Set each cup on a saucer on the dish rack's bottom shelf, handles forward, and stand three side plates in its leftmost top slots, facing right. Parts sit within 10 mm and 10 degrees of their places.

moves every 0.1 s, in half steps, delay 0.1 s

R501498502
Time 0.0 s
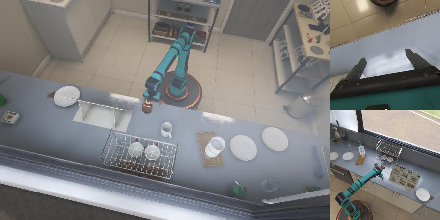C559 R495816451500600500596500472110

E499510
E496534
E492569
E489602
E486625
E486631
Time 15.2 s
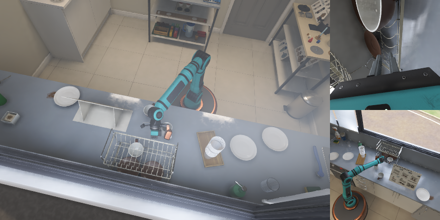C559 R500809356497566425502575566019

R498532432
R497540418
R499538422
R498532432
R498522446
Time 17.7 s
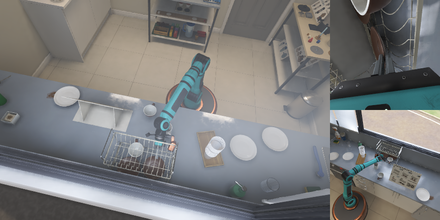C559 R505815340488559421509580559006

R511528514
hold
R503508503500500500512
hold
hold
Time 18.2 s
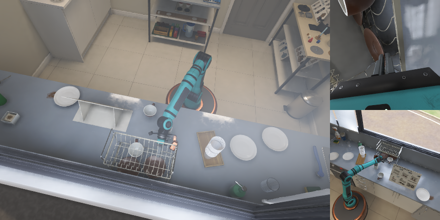C559 R507819344483557419512582555006

hold
R502496502
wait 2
R497498497500500502504
R492498490
R487498486
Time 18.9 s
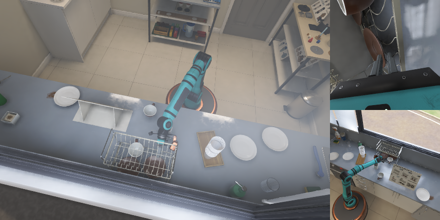C559 R507819344483557420512582556019

R485498485500500500500
R490498490
hold
hold
hold
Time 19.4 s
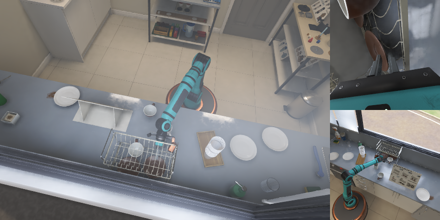C559 R505820341483557420512582556019

R502496502500500500481
hold
hold
hold
hold
hold
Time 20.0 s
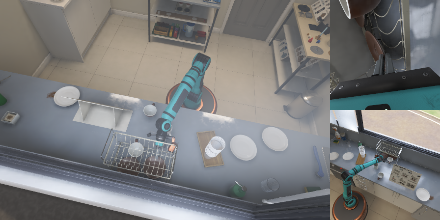C559 R505819341483557419512582555005

R506490507498500500500
R510482510496500501500
R516484515496500501500
R518494519
R515504513
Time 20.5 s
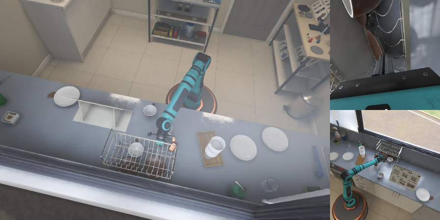C559 R506818342483555418512583554004

R510510508
R505510503
hold
hold
hold
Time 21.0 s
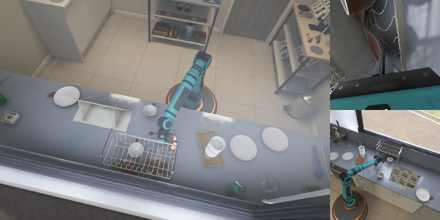C559 R507819343482553417511585552004

hold
R504500507
R505498511
R505500515
R506502517
hold
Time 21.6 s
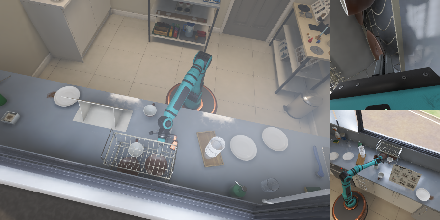C559 R508819345482554418511584553004

R504504507502500500511
hold
hold
hold
hold
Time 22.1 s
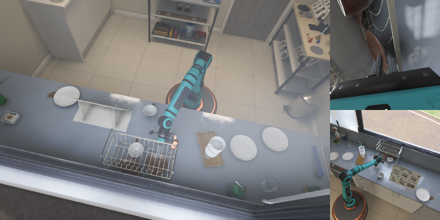C559 R508820346482554418512584553015

hold
R505486521
R509474541
R514456563
R516444572500500498540
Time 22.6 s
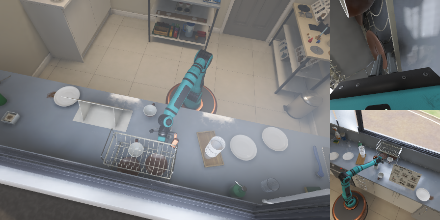C559 R509818349483554418512584553015

R506432576495506489540
R492426575492512475540
R474430562488520460528
R461440547486524450500
R452450534482528444500
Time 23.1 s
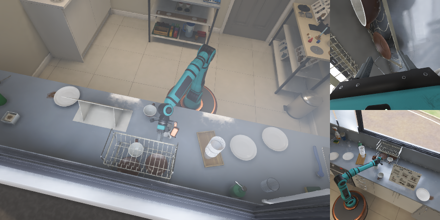C559 R508805363484553417527583548070

R448454530481530443500
R449460527480530442500
R449466528480530442500
R448474526480530442500
R447482527481528442500
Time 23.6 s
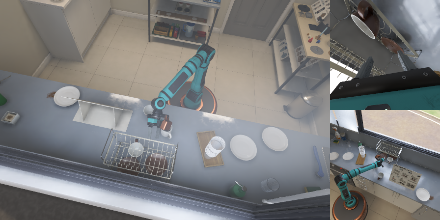C559 R498798368487548413563571531070

R447490527481528442500
R447498527481528443500
R447506528481530443500
R447512529482530443500
R448516528481530442500
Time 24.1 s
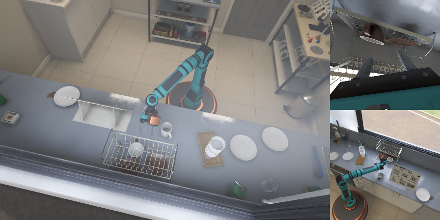C559 R487796373488542410591542508070

R449518527482528443500
R454516523483526450500
R463514521487520461500
R477508514491514475500
hold
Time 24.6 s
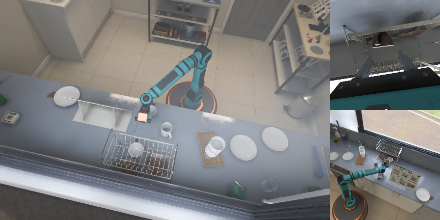C559 R476800379485535408599503486070

hold
hold
hold
R498516488
R496536474
R494546465
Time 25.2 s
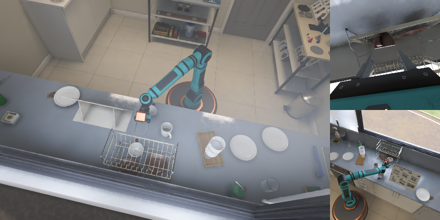C559 R475802378485535407599500483070

R495542460
R498530462
R496524464500500502500
R496520464
R496518466
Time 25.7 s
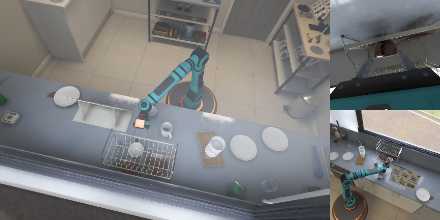C559 R474810371484535408599500483070

R498512474
hold
hold
hold
R502498502500500500460
R502498502500500500460
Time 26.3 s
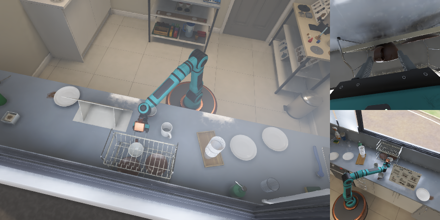C559 R473812366484535408599500483070

R502498502500500500460
R502496502500500500460
R504496501500500500471
hold
hold
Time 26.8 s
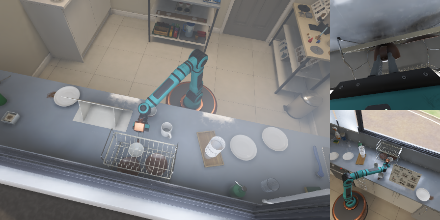C559 R473812366484535408599500483016

R502496502
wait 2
R502474502
R506452499500498500500
R521428492500492500500
R540416485498486500500
R569418473496476501500
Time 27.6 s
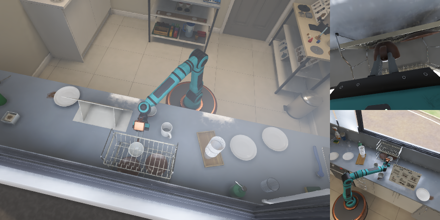C559 R474807366486536408599500485016

R590426464496468501500
R604462457498462500500
R606498456498462500500
R592528462498466500500
R573534472498472500500
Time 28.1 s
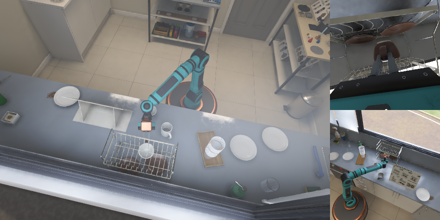C559 R490796359505536407600500505016

R548526483
hold
hold
hold
hold
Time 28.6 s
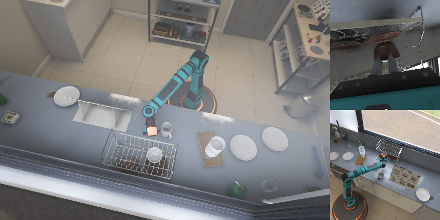C559 R499802355516535408599500517016

R508508487
R515522472
R519532459
R520534457
R517526462
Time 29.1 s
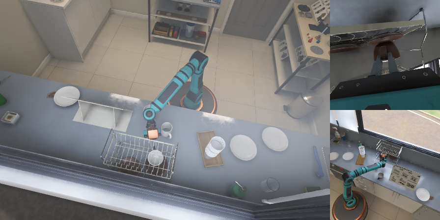C559 R501806350516535408599500517016

R513520470
R510516479
R504512489
R499506494
R497502493
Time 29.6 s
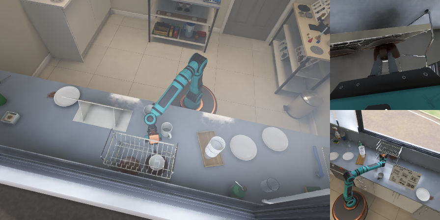C559 R503810345516535408599500517016

R495500491500500500500
R495500491
R497500493
hold
hold
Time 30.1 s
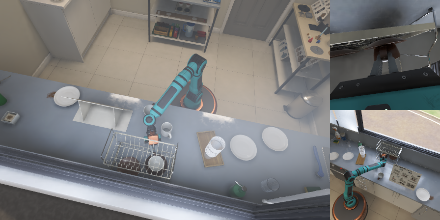C559 R502810344517534407598500518016

hold
R502500500502500500517
hold
hold
hold
hold
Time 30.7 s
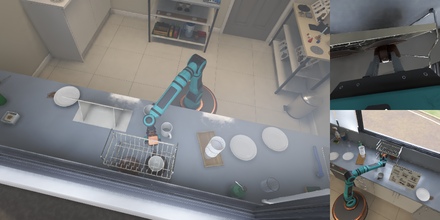C559 R501811343517535408598500518033

R508496503
R513496504500498502500
R519496507
R521496508
R521494508500498500500
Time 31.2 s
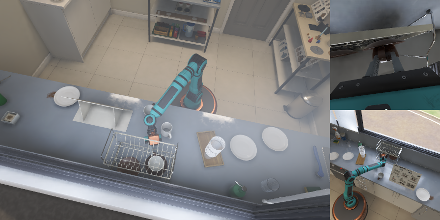C559 R503811344517535408598500518033

R521494508500496500500
R523494508
R523494507500496500500
R523494507500496500500
R521496506
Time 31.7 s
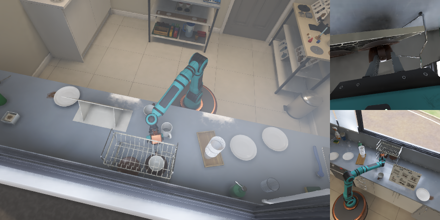C559 R506810345519535408598500520033

R515496505
hold
hold
hold
R499486524
R492474547
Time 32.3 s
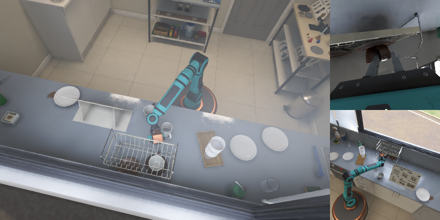C559 R509810346520535408598500521033

R485456579500502498500
R479446594504506493486
R473448586508516481500
R471458570515526468500
R471470547520534459500
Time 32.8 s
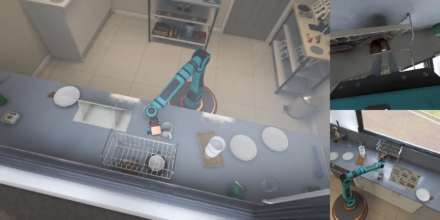C559 R506803359519535408598496519019

R472476536523538455500
R473480530523542452500
R473480527522542453500
R473482525521542453500
R472484521520542454500
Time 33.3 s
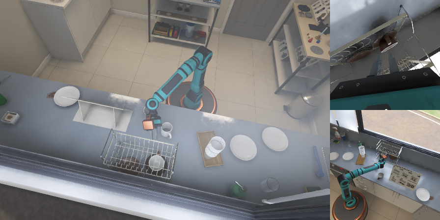C559 R499798367508545411593465491019

R470490515518544452500
R470494512515546453500
R468500507512548454500
R468504501510548454500
R467508494506550455500
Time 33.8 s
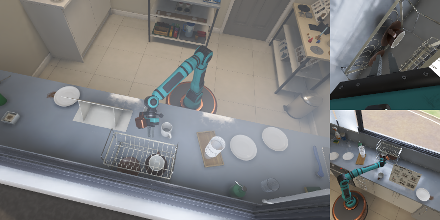C559 R493797370498554416570441460019

R463512490506550457500
R463518485504552459500
R462524480500552460500
R461528476500554461500
R460528473500554462500
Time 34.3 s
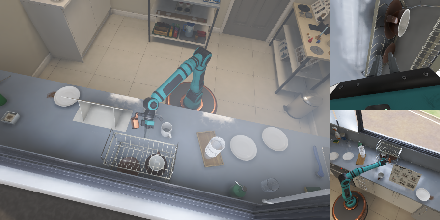C559 R485800368487560421531427440019

R459528472498556463500
R461528473497554465500
R466526475496548468500
R473520482498538474500
R484512489499524484500
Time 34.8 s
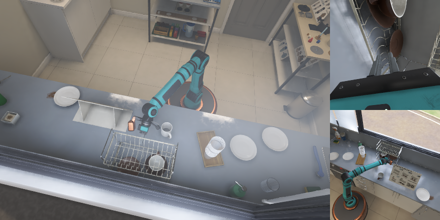C559 R477807362475564427488423437019

hold
hold
R503496501500502500500
hold
hold
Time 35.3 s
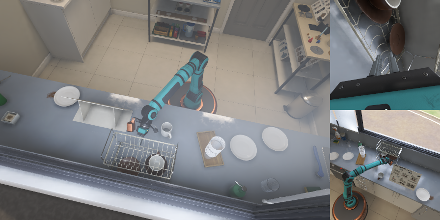C559 R475808360472565430476424439019

hold
R494508481
R486518460
R476532434
R471538421
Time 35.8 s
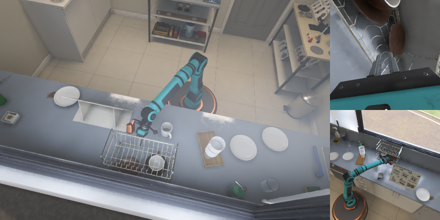C559 R473810357472566430476425439019

R472534425
R476528434
R481522447
R485516457
R487514462
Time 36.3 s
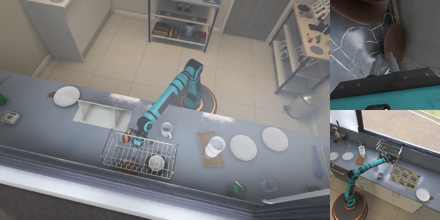C559 R468817344472566430476425439019

R489512468
R493508477
hold
hold
hold
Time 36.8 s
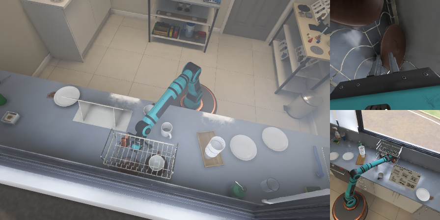C559 R466819338472566430476425439019

R501498502500500500481
hold
hold
R503498501
hold
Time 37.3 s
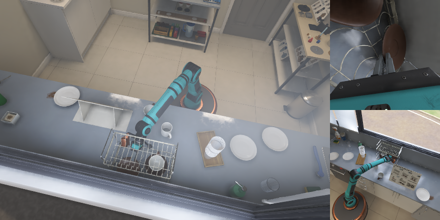C559 R465819338471565430476424440006

hold
R502476506491500504500
R504456516483500507500
R507454549483500507500
R509472581489500504500
R509500587
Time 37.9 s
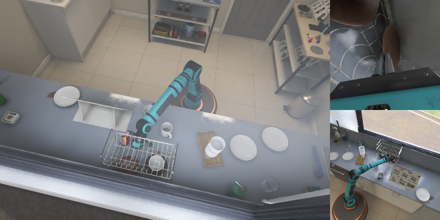C559 R466815340470559425478419445004

R507518575
R505528545
R505526522
R504518509
R501510504
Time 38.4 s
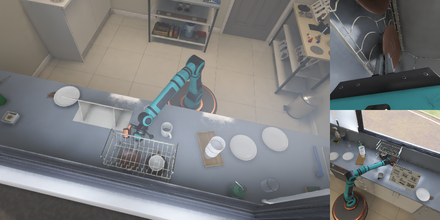C559 R467817352469557424479418447003

hold
hold
hold
R501504502504500500511
hold
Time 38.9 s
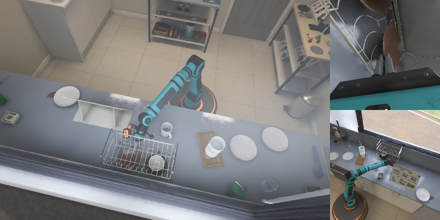C559 R467819352469556423479417448004

hold
hold
hold
hold
R510486520
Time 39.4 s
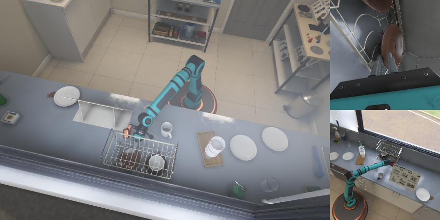C559 R467819353469557424479418447015

R518474540
R527454562
R533440577501500502535
R538434595504494509500
R543434614506484521500
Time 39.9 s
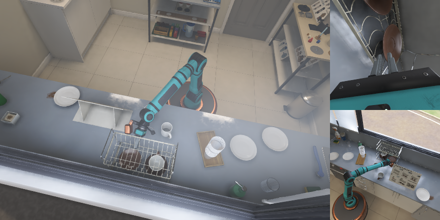C559 R470814360469557424479418447016

R547442632511474534500
R549454644513466544500
R551466647515462550500
R550472650516460553500
R550478649516460556500
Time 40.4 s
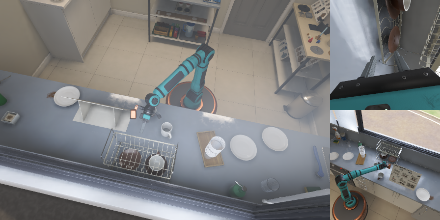C559 R478804385470555422507420440050

R548484647516462558500
R548492645514464560500
R545500643514466561500
R546510642513466561500
R545518640513468562500
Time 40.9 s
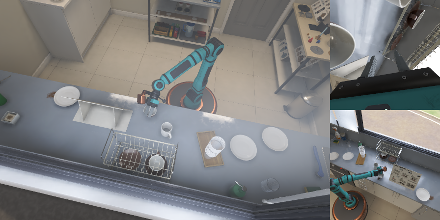C559 R488801415469551420552438441050

R544524638512470564500
R543528636510472565500
R541532634508472566500
R540532629507474562500
R535530614508476553500
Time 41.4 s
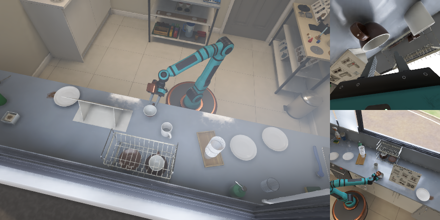C559 R495805440466543416581469451050

R529522591507482544500
R518514558505488529500
R509506531
hold
hold
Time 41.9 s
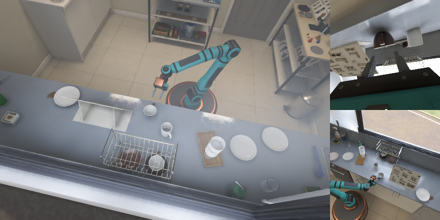C559 R502810459465535413593499462050

hold
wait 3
R498500501
hold
hold
hold
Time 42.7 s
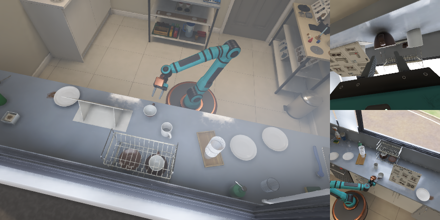C559 R501811459465535413593500463050

hold
R496518491
R492536480
R487546468
R487542467
R487532467
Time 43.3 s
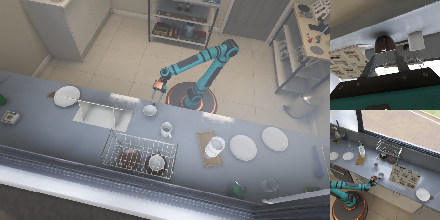C559 R500815457465535413593500463050

R487526468
R487520467
R487518468
R491512478
R495506489
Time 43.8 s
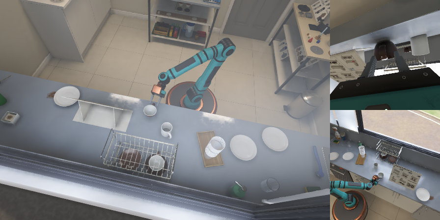C559 R497821450465535413593500463050

hold
hold
hold
R501498502500500500460
R501498502500500500460
R501498502500500500462
